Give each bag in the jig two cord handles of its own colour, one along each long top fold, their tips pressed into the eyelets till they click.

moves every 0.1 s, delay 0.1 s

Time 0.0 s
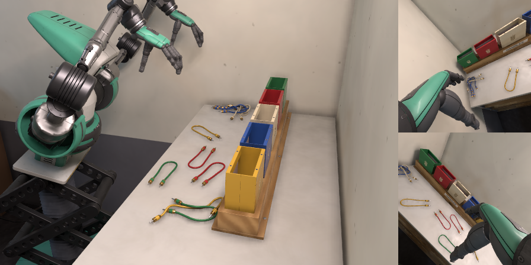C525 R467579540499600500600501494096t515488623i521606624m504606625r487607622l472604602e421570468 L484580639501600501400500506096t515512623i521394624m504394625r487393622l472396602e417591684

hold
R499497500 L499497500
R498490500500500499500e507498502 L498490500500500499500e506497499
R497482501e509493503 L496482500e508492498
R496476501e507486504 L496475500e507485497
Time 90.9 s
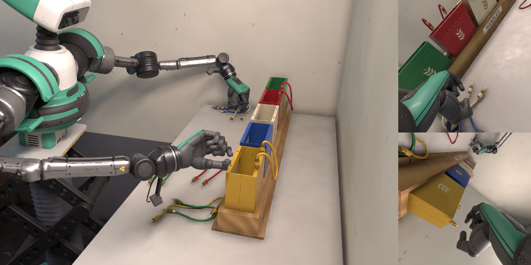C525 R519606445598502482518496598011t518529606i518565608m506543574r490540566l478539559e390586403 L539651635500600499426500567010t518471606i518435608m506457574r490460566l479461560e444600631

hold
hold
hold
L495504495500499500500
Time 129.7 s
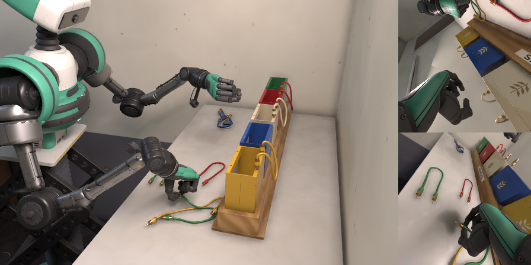C525 R485652474503600500563498577000t518536606i519556608m507545563r490543556l478542551e400644448 L534602541598510484516500599011t518471606i517435608m506456574r490460566l479461560e430634613

R506451510496492488500
R509450514496491486500e525490500
R511450517496490486500e528489502
R513452519496490486500e531487502
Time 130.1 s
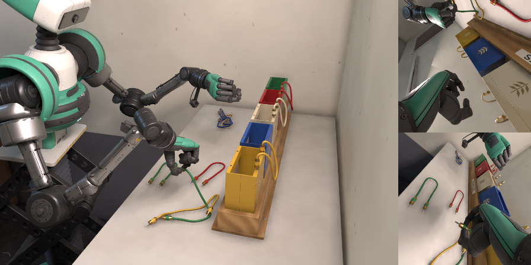C525 R489631478521598496553492584000t518536606i519556608m507545563r490543556l478542551e410640447 L534602541598510484516500599011t518471606i517435608m506456574r490460566l479461560e430634613

R515454521496491486500e531485502
R517456523496491486500e531483505
R518457524496490485500e530481506
R518459525496490485500e529481508
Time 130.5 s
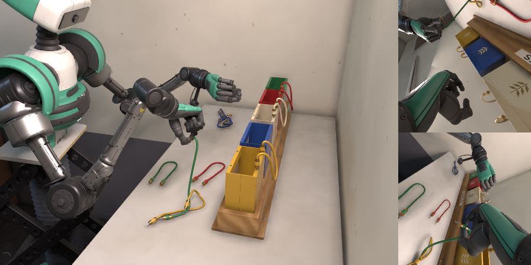C525 R497609489544590494537488592000t518536606i519556608m507545563r490543556l478542551e423633449 L534602541598510484516500599011t518471606i517435608m506456574r490460566l479461560e430634613

R519460527496491486500
R521461528496491486500
R522462529496491485500
R522463529496490485500
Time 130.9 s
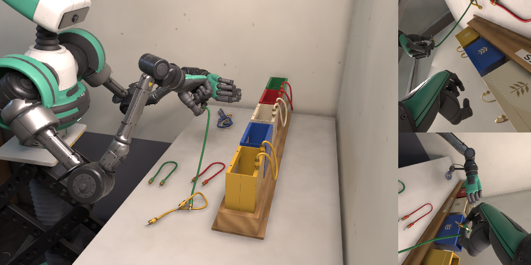C525 R505595499560580496523488596000t518536606i519556608m507545563r490543556l478542551e435624453 L534602541598510484516500599011t518471606i517435608m506456574r490460566l479461560e430634613

R523464529496490485500
R524465530496491485500
R524466531496491485500e518473506
R524467531496490485500e517470502
